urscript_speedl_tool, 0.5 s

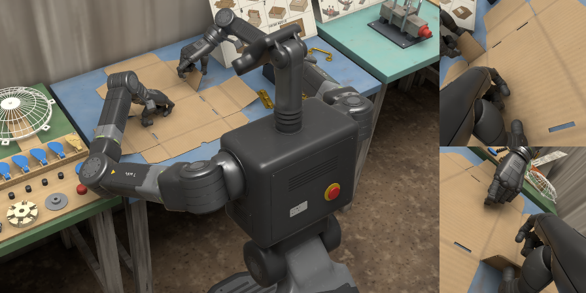R -58 1166 1528, -22 97 -14, -81 -26 -53, 26, tips 16 18 107, 16 75 108, 6 43 74, -10 40 66, -21 39 60. L -154 1212 1362, 0 100 1, -73 1 -69, 26, tips 16 -18 106, 17 -75 107, 6 -44 74, -10 -40 66, -21 -39 60. Base. Camera 1211, 2 69 72, 100 -3 0

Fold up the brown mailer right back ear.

speedl(in_tool([0.000, 0.087, 0.039, 0.17, -0.01, 0.00]), a=5) # right
rq_move(187) # right
set_thumb([0.000, 0.000, 0.000]) # right
set_index([0.000, 0.000, 0.000]) # right
set_middle([0.000, 0.000, 0.000]) # right
set_ring([0.000, 0.000, 0.000]) # right
set_little([0.000, 0.000, 0.000]) # right
speedl(in_tool([0.000, 0.000, 0.000, 0.00, 0.00, 0.00]), a=5) # left
rq_move(184) # left
set_thumb([0.000, 0.000, 0.000]) # left
set_index([-0.002, 0.000, 0.002]) # left
set_middle([0.000, 0.000, 0.000]) # left
set_ring([0.000, 0.000, 0.000]) # left
set_little([0.000, 0.000, 0.000]) # left
set_base([0.000, 0.000, 0.000])
